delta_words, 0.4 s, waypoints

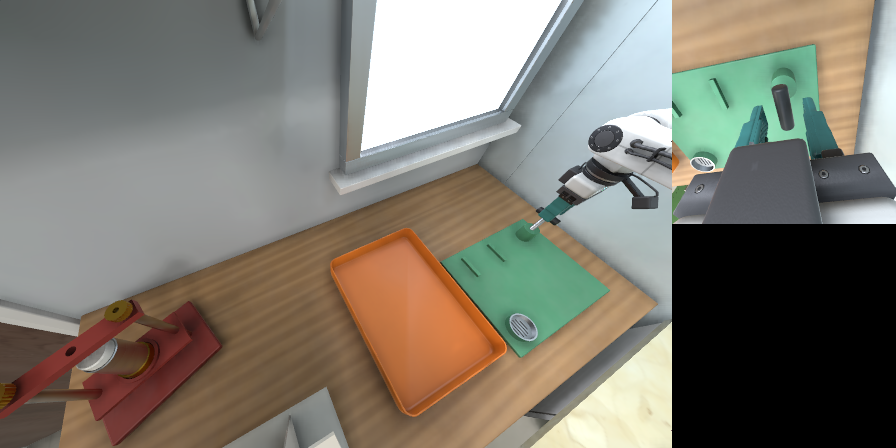R 564 453 364, 0 100 0, 90 0 44, 42. Base. Head -6 54. Camera 581, 0 81 58, 100 0 0

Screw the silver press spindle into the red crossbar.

R down 52 near 1 tipaway 0 B500500500
